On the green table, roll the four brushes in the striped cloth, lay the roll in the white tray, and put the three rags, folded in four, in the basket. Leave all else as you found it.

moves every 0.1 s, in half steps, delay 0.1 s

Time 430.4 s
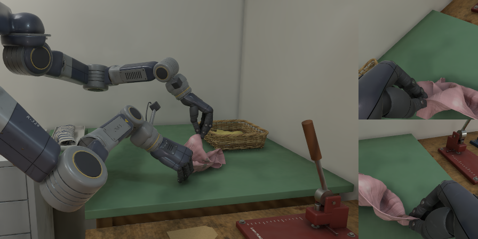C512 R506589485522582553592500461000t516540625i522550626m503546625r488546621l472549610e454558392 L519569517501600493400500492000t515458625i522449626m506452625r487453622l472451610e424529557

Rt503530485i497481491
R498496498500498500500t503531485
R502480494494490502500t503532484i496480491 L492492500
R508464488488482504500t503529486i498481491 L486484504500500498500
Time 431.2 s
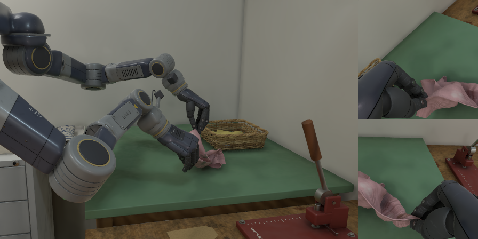C512 R508578482510589544598499480000t515540625i520551626m504547625r488546621l472549610e460550389 L515565519502600493400502492000t515458625i522449626m506452625r487453622l472451610e420528559

R512448486486472500500e524462488 L484472504500500498500
R512448488486472500500 L484472502
R512446488484472500500 L484470504
R512448488484474500500 L484470504500500498500e490484508
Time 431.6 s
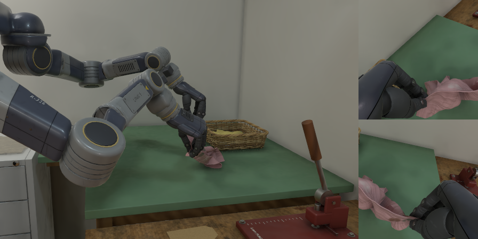C512 R511568480502593536600498499000t515540625i521550626m504547625r488546621l472549610e464544387 L513560520503600493400503492000t515458625i522449626m506452625r487453622l472451610e418526560

R512448490488476496500 L484468504
R512446494488476494500 L486464502500500498500
R510444496488478494500 L486460500500500496500
R510444496490478494500e514456502 L484460502
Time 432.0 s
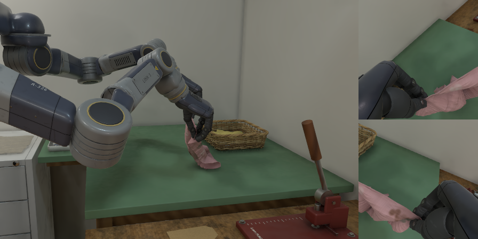C512 R514557478499596526598496517000t515540625i521550626m504547626r488546621l472549610e468535387 L510552521505600493400504492000t515458625i522449626m506452625r487453622l472451610e416523562

R510446496490478492500e512458498 L484460502502500496500
R510444496490478492500e510462502 L486458500
R504440496492484492500e508466504 L488452500500500496500
R500436496496490492500e508464504 L488442500500500494500
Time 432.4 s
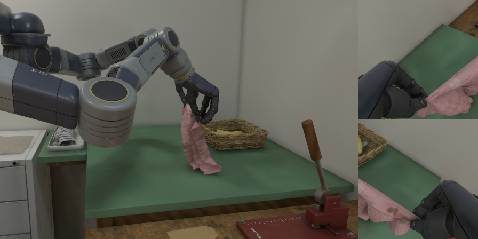C512 R516545478501598519594493534000t515540625i521550626m504547626r488546621l472549610e471526387 L507543521508600494401507492000t515458625i522449626m506452625r487453622l472451610e414519563

R498436496498492494500m501494497e506466502 L488438498500500494500
R498434494500494494500t503522491i499486494e506464504 L488438498500500494500
R498434496500494492500t503525489i498484493m501493496 L490438500500500494500
R498438496498494492500t504529486i498482492m501491495 L490442500500500494500e498472502
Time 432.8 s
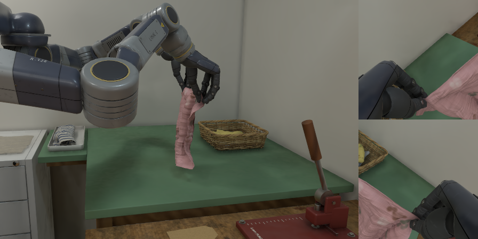C512 R516531477505598518591488539000t515540625i521550625m504547626r488546621l472549610e472518388 L505531521512599494401512492000t515458625i522449626m506452625r487453622l472451610e413514564

R498460496t504533484i497480491 L494464500
R498486496500498498500t504536481i494480490m500489494 L496486500
Rt505539478i495477488m499488493 L498498498
hold
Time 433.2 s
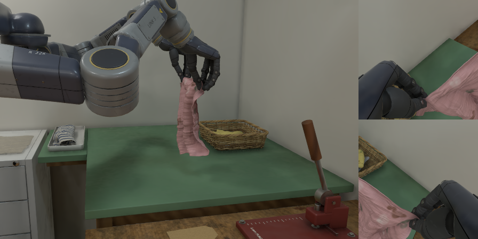C512 R516524477508598517590486542000t516541625i522550626m506548626r488546621l472549610e473513389 L505524521514599494401514492000t515458625i522449626m506452625r487453622l472451610e413510564

Rt505538478
hold
hold
hold
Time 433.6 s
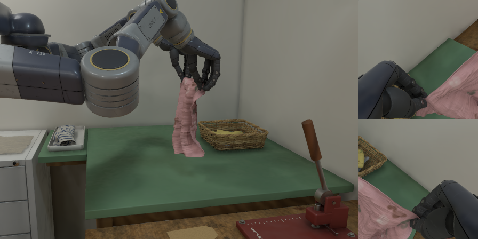C512 R516524477508598517590486542000t515542624i522551626m504547626r488546621l472549610e473514388 L505524521514599494401514492000t515458625i522449626m506452625r487453622l472451610e413510564

hold
hold
hold
hold
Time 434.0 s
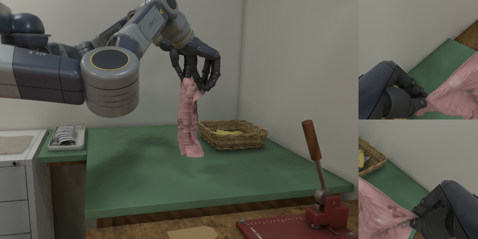C512 R516524477508598517590486542000t515542624i522551626m504547626r488546621l472549610e473514388 L505524521514599494401514492000t515458625i522449626m506452625r487453622l472451610e413510564

hold
hold
hold
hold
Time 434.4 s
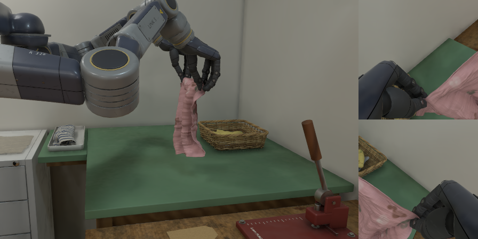C512 R516524477508598517590486541000t515542624i522551626m504547626r488546621l472549610e473514388 L505524521514599494401514492000t515458625i522449626m506452625r487453622l472451610e413510564

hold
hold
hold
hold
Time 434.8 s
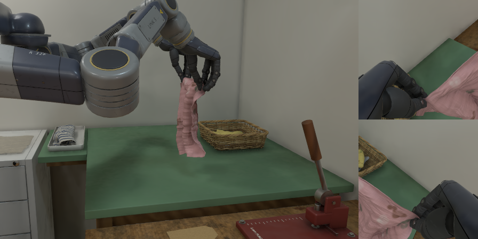C512 R516524477508598517590486541000t515542624i522551626m504547626r488546621l472549610e473514388 L505524521514599494401514492000t515458625i522449626m506452625r487453622l472451610e413510564

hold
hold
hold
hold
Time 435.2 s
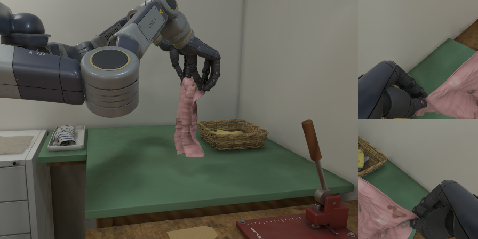C512 R516524477508598517590486541000t515542624i522551626m504547626r488546621l472549610e473514388 L505524521514599494401514492000t515458625i522449626m506452625r487453622l472451610e413510564

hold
R532504504504502492500 L532504508502500492500
R568510512506504486500 L568510518502498484500
R584514514506504484500 L582514522502498482500e532522488
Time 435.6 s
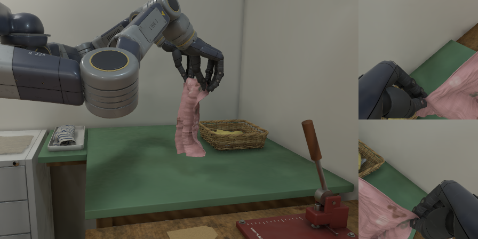C512 R521525478511598518590482540000t515542624i522551626m504547626r488546621l472549610e473514389 L509525523518598495402518491000t515458625i522449626m506452625r487454622l472451610e414511564

R586514514506504482500e498504518 L582514522502498480500e532520486
R582512512506504480500e498502520 L580512520502496480500e530526486
R576514510506504480500 L574516520502496480500e530528484
R546538506 L546538512e514534490
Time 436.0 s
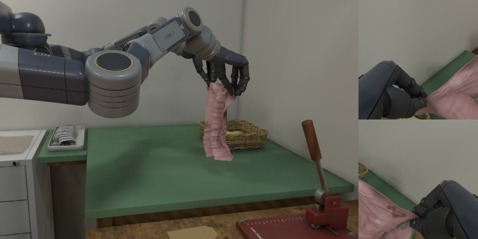C512 R542529483525594522587468537000t515542624i522551626m504547626r488546621l472549610e472515395 L530529528532595496406532489000t515458625i522449626m506452625r487453622l472451610e422517560

R516556498 L514556504e496540496
R490550492 L488550498e486534500
R476532488500500502500 L474534496500500502500
R470524488500500504500 L470524494500500504500
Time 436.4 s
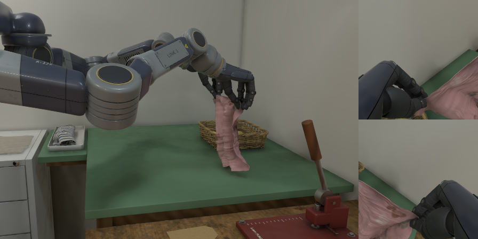C512 R542538483526594522587467537000t515542624i522551626m504547626r488546621l472549610e472520394 L531538528533594497406533489000t515458625i522449626m506452625r487453622l472451610e421522560

R470524488500500504500 L468524492500500504500
R462530486498500506500 L458530492500500506500
R452534482496500508500 L448534490500500508500
R444536482496500508500 L444536488500500510500e466516508
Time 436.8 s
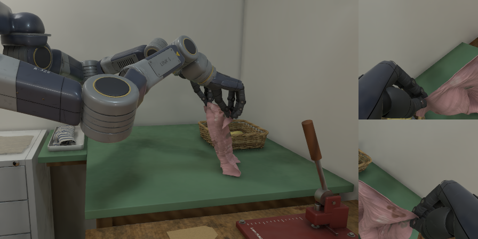C512 R535545481523595521588471537000t515542624i522551626m504547626r488546621l472549610e471525390 L523545526530595496405529489000t515458625i522449626m506452625r487453622l472451610e416526561

R444536482498502508500 L444536486500500510500e470512506
R450536482498502508500 L448534488500500508500e470514504
R456534484498500508500 L454534490500500508500e472516502
R458532486496500508500 L456534490500500508500e474518500
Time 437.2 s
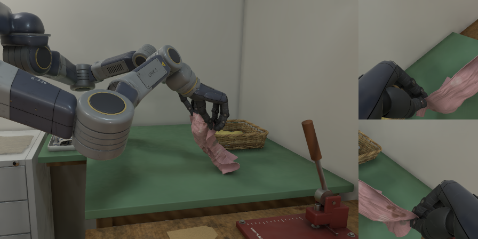C512 R524553478518597519590476537000t515542624i522551626m504547626r488546621l472549610e469531386 L512553524524597496403523489000t515457625i522449626m506452625r487453622l472451610e409529562

R460534486496500506500 L458534490500500506500e472518500
R460534486498500506500 L458532490500500506500
R460530486498500506500 L460530490498500506500
R474518490e496508490 L474518494500500504500
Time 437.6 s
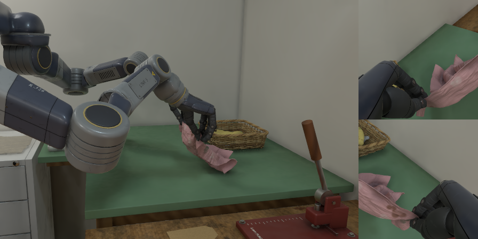C512 R514561476513598517591482538000t515542624i522551626m504547626r488546621l472549610e467537382 L502561521519598495402518489000t515457625i522449626m506452625r487453622l472451610e402534562

L488506498
L496500500
hold
hold
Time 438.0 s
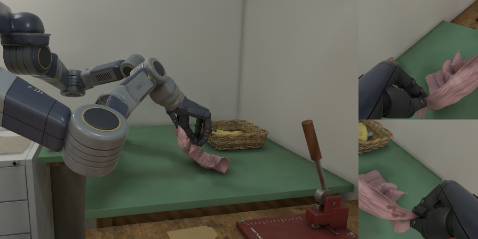C512 R513562476512598516591483538000t515542624i522551626m504547626r488546621l472549610e467537382 L501562521518598495402517489000t515457625i522449626m506452625r487453622l472451610e401535562

hold
hold
hold
hold
hold
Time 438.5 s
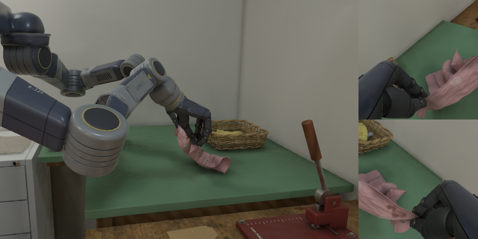C512 R513562476512598516591483538000t515542624i522551626m504547626r488546621l472549610e467537382 L501562521518598495402517489000t515457625i522449626m506452625r487453622l472451610e401535562

hold
R484516490 L482516494
R466534486 L466534488
R458542484 L460542486
R460542484 L458542484e462528490
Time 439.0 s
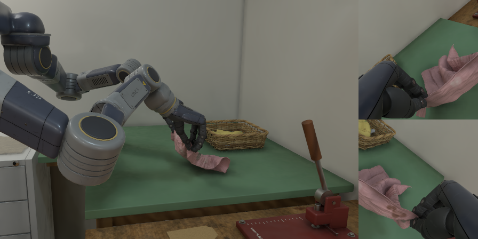C512 R508567474512598516591482538000t515542624i522551626m504547626r488546621l472549610e466540380 L497567519518598495402517489000t515457625i522449626m506452625r487453622l472451610e398538561

R458544482 L456544484e458528488
R454544482e478530476 L454544484e452530484
R452544482e476530476 L452544484e448530480
R454544480e474532478 L452544484e448528478
